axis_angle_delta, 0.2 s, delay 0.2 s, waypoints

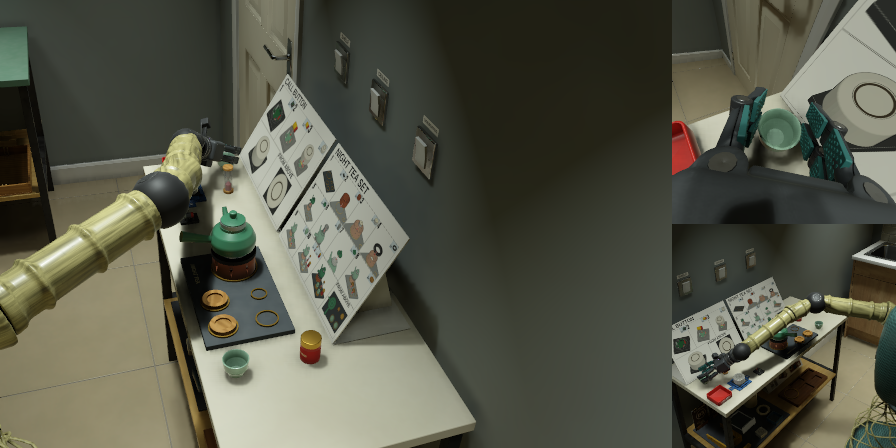R 972 431 61, 74 44 -51, 52 -86 0, 54. Base. Camera 125 -1215 1099, 51 65 -57, 82 -57 7

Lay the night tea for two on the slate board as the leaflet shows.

position: -2.4 -2.9 6.4; rotation: -0.40 0.68 -0.61 0.5; gripper: 4.5
base: 0.0 0.0 0.0
